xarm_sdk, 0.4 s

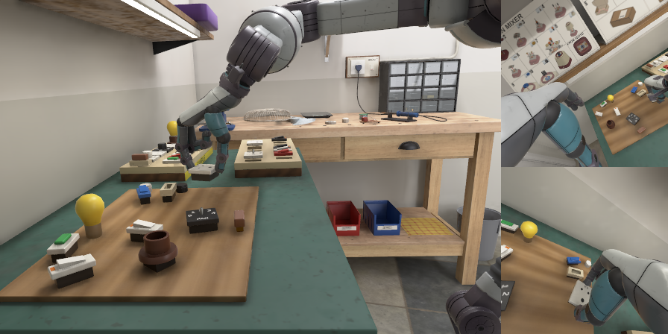R 745 12 85, 0 0 -100, 97 -26 0, 29, tips 21 23 153, 22 91 154, 9 54 84. L 610 331 411, 0 -1 -100, -100 0 0, 119, tips 22 14 152, 30 -130 154, 6 -130 154. Base. Camera 585 748 261, 8 -97 -24, -100 -7 -4
right.set_servo_cartesian([745.1, 11.8, 84.7, -180.0, 0.2, 75.1])
right.set_gripper_position(209)
right.move_thumb(21.2, 22.6, 153.1)
right.move_index(21.9, 90.5, 154.5)
right.move_middle(8.9, 54.2, 83.8)
left.set_servo_cartesian([610.5, 330.9, 411.1, 180.0, -0.3, -90.1])
left.set_gripper_position(850)
left.move_thumb(21.5, 13.7, 151.9)
left.move_index(29.9, -129.6, 153.6)
left.move_middle(5.8, -130.1, 154.5)
base.move(0.0, 0.0, 0.0)

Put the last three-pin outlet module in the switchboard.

right.set_servo_cartesian([730.1, -43.8, 108.0, -179.3, 0.3, 108.1])
right.set_gripper_position(107)
right.move_thumb(22.8, 41.0, 150.1)
right.move_index(24.3, 72.1, 151.5)
right.move_middle(8.9, 55.2, 78.8)
left.set_servo_cartesian([610.0, 330.3, 411.8, 180.0, -0.2, -90.1])
